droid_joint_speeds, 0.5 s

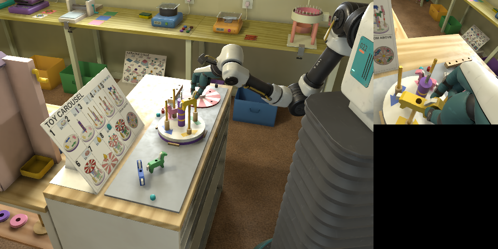R joints 7 15 116 -16 -94 72, 450 -369 1017, 32 9 -94, 35 -94 2, 3, tips 15 34 124, 15 60 125, 7 45 63, -10 43 56, -22 41 51. Torso joints 449. Base. Camera 611 713 1652, -10 -81 -58, -99 12 0

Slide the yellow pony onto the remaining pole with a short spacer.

[-0.03, -0.01, -0.03, -0.02, 0.06, 0.03, 1.00, 0.000, 0.000, 0.000, 0.000, 0.000, 0.000, 0.000, 0.000, 0.000, 0.000, 0.000, 0.000, 0.000, 0.000, 0.000, 0.000, 0.000, 0.000, 0.000]
